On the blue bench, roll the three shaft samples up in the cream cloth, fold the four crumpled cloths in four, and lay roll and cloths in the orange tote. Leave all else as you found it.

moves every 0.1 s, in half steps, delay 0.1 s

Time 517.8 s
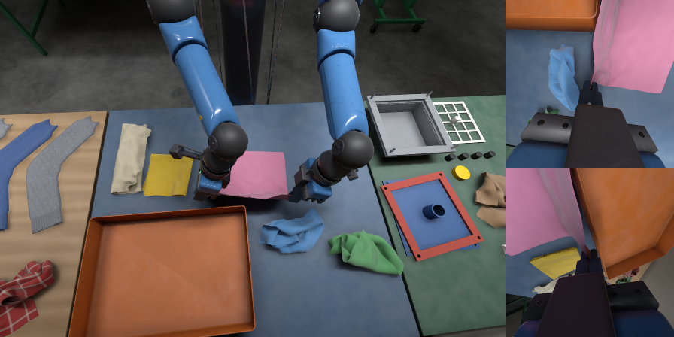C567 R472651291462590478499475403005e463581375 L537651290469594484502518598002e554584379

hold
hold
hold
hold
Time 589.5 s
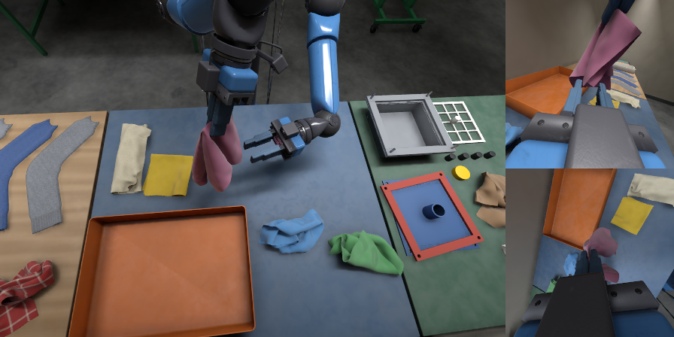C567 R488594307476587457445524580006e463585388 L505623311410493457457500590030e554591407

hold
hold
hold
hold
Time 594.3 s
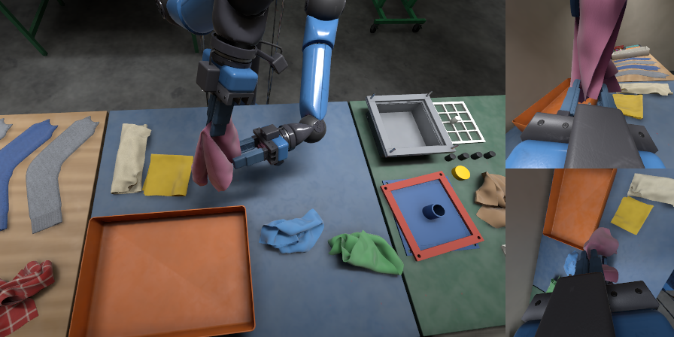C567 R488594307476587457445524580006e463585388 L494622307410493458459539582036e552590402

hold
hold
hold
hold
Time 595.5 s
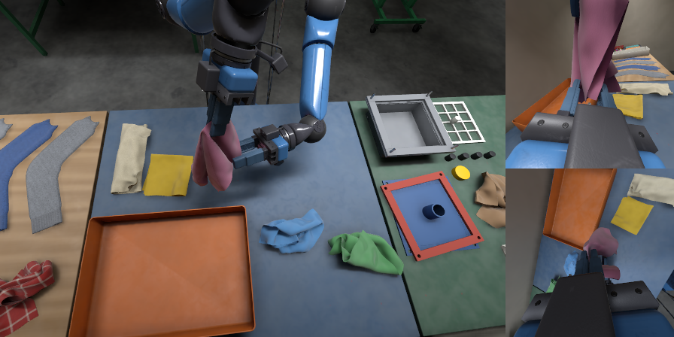C567 R488594307476587457445524580006e463585388 L494622307410493458459539582036e552590402

hold
hold
hold
hold
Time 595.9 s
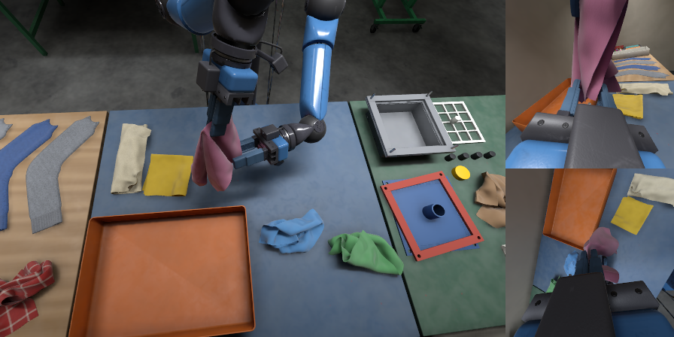C567 R488594307476587457445524580006e463585388 L494622307410493458459539582036e552590402

hold
L500500500500500500492
hold
hold
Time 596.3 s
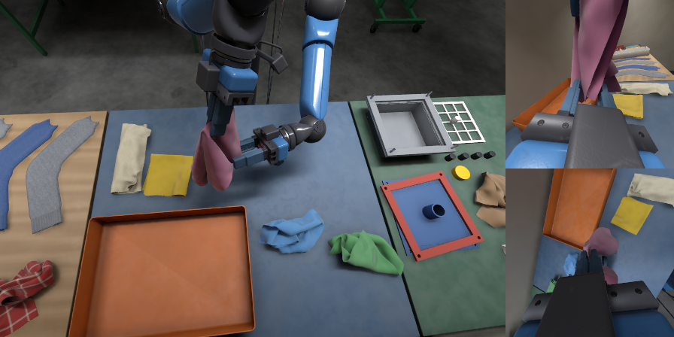C567 R488594307476587457445524580006e463585388 L494623307410493458459539582036e552590402

hold
hold
hold
L501500502500500500493
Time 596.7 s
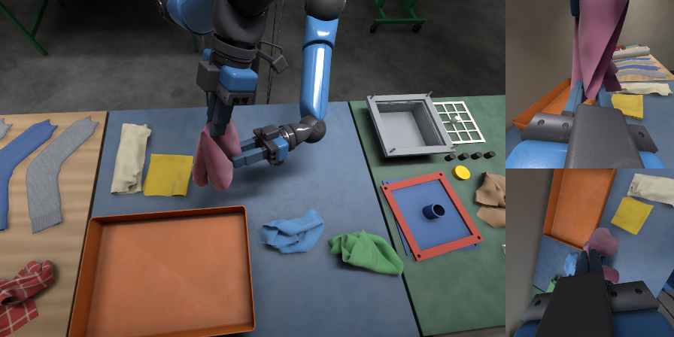C567 R488594307476587457445524580006e463585388 L494623307410493458459539582028e552590402

hold
hold
L500498500500500500490
L500498500500500500490
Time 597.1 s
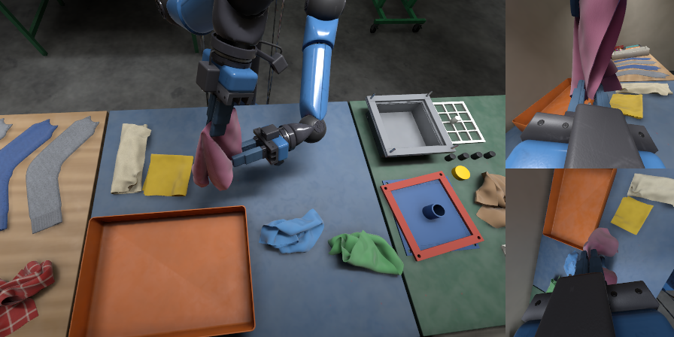C567 R488594307476587457445524580006e463585388 L494623307410493458459539582021e552590403

L498500501500500500503
hold
L500500500
hold
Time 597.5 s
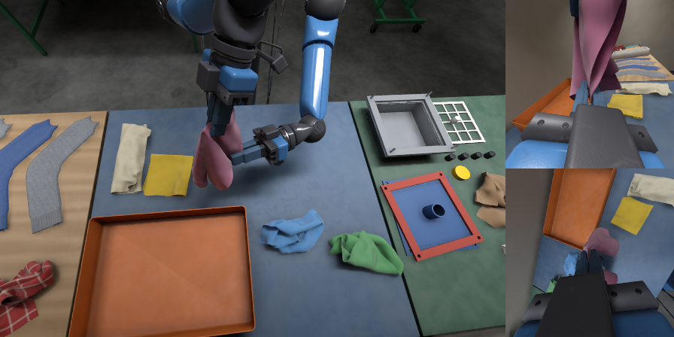C567 R488594307476587457445524580006e463585388 L494623307410493458459539582014e552590403

hold
hold
hold
hold
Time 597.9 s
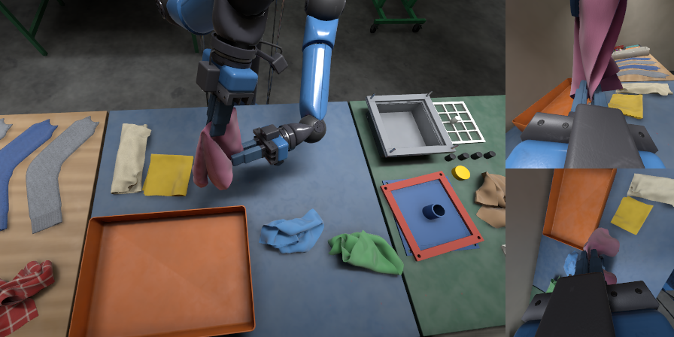C567 R488594307476587458445524580006e463585388 L494623307410493458459539582014e552590402

hold
hold
hold
hold
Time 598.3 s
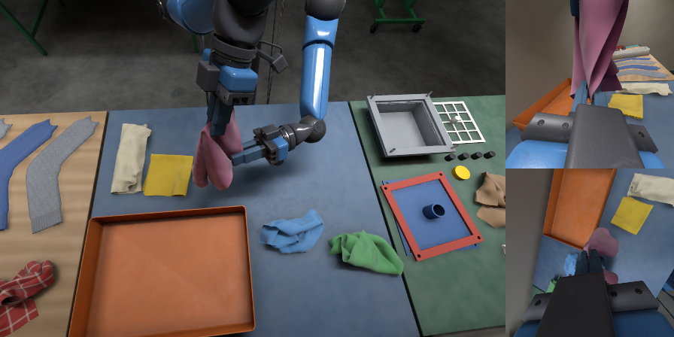C567 R488594307476587457445524580006e463585388 L494623307410493458459539582014e552590402

hold
hold
hold
hold
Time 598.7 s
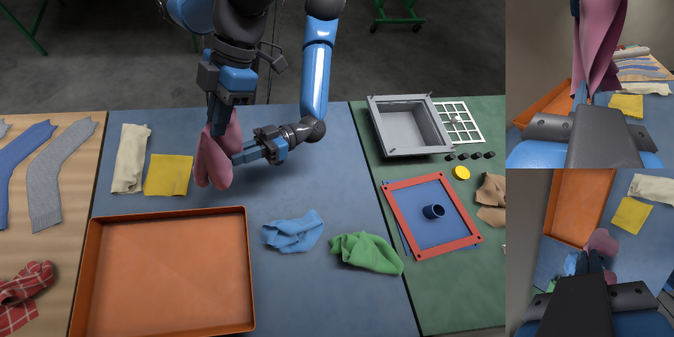C567 R488594307476587457445524580006e463585388 L494623307410493458459539582014e552590402

hold
hold
hold
hold
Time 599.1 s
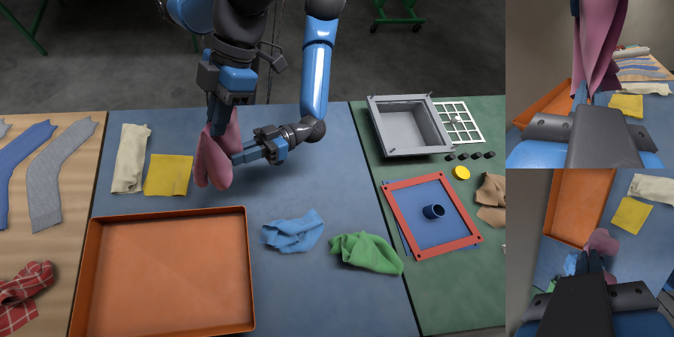C567 R488594307476587457445524580006e463585388 L494623307410493458459539582014e552590402

hold
hold
hold
hold
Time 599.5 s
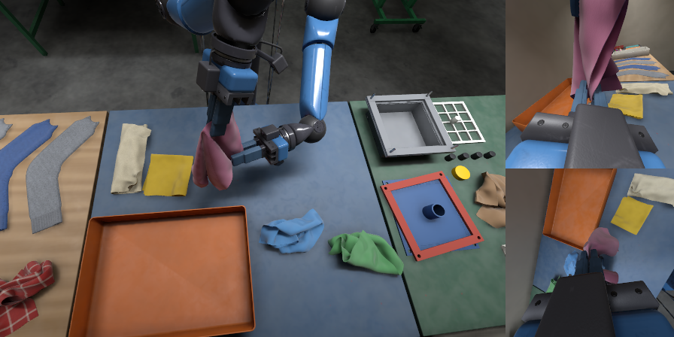C567 R488594307476587457445524580006e463585388 L494623307410493458459539582014e552590402

hold
hold
hold
hold
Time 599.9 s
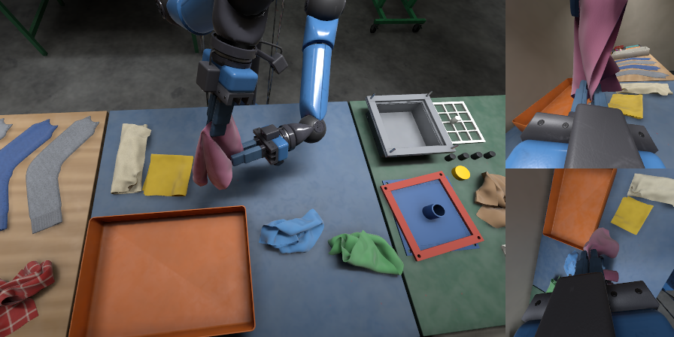C567 R488594307476587457445524580006e463585388 L494623307410493458459539582014e552590402

hold
hold
hold
hold
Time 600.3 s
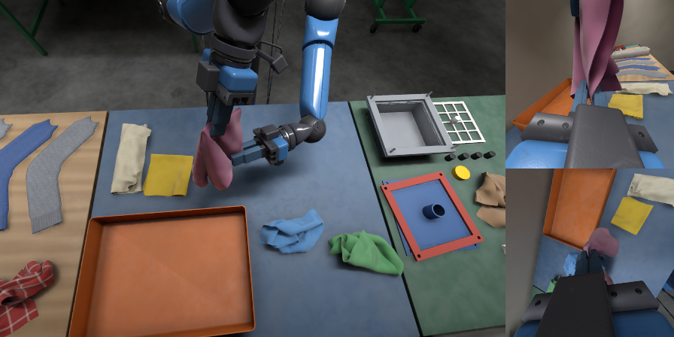C567 R488594307476587457445524580006e463585388 L494623307409493458459539582014e552590402

hold
hold
hold
hold
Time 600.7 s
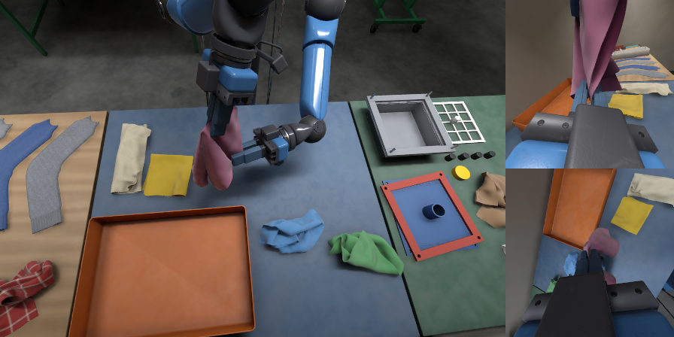C567 R488594307476587457445524580006e463585388 L494623307410493458459539582014e552590402

hold
L500498500500500500493
L500498500500500500493
L500500500500500500493
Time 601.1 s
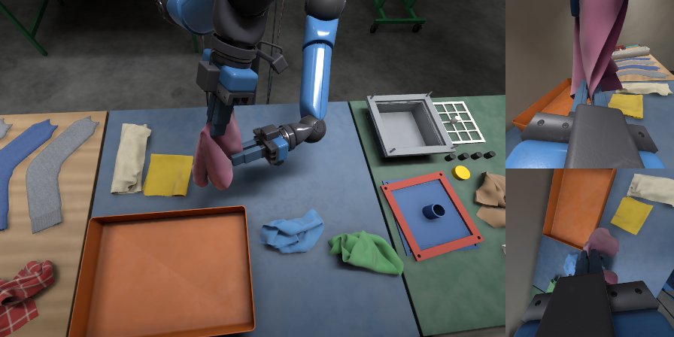C567 R488594307476587457445524580006e463585388 L494622307410493458459539582014e552590402

hold
L500500500500500500494
hold
hold
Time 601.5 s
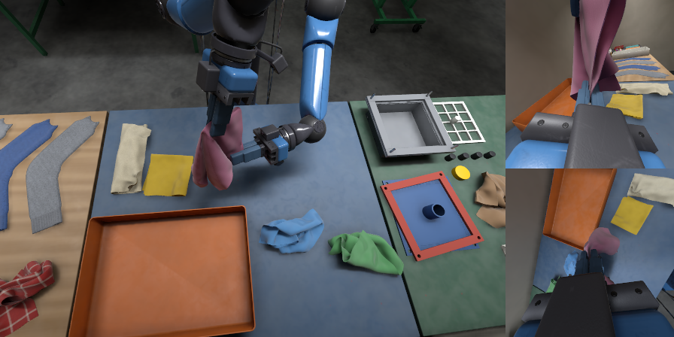C567 R488594307476587457445524580006e463585388 L494623307409493458459539582007e552590402

hold
hold
hold
hold
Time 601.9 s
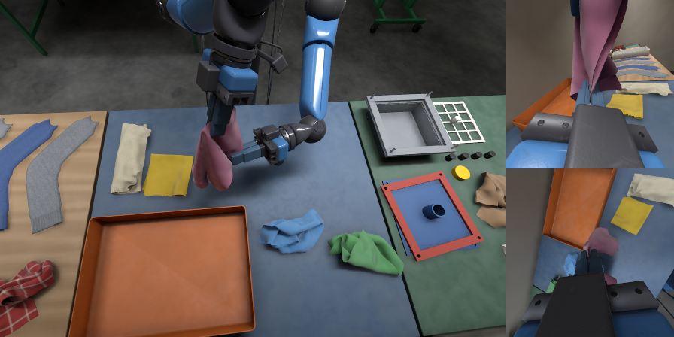C567 R488594307476587457445524580006e463585388 L494623307409493458459539582007e552590402

hold
hold
hold
hold
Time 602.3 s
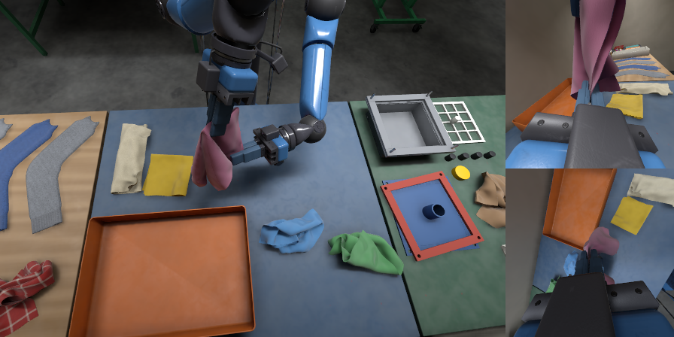C567 R488594307476587458445524580006e463585388 L494623307409493458459539582007e552590402

hold
hold
hold
hold
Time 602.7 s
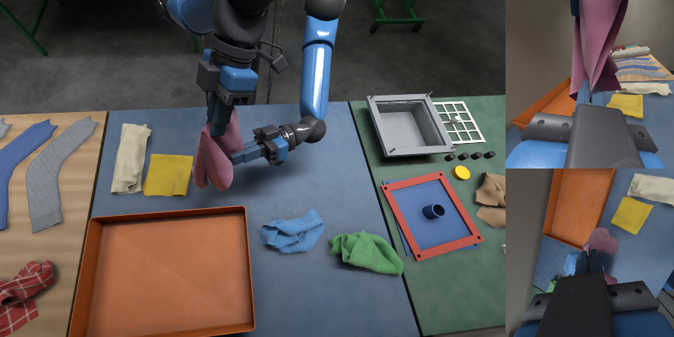C567 R488594307476587457445524580006e463585388 L494623307409493458459539582007e552590402

hold
hold
hold
hold
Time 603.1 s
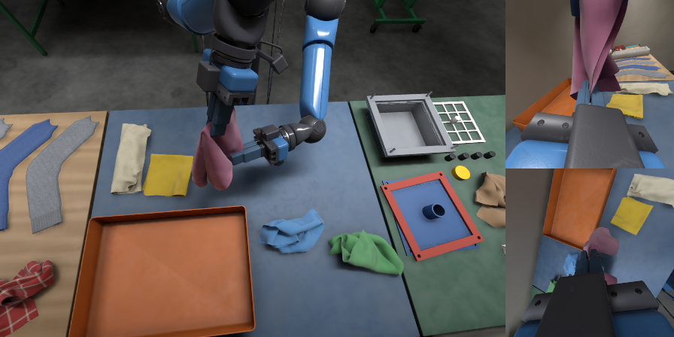C567 R488594307476587457445524580006e463585388 L494623307409493458459539582007e552590402

hold
hold
hold
R499498498496500500500
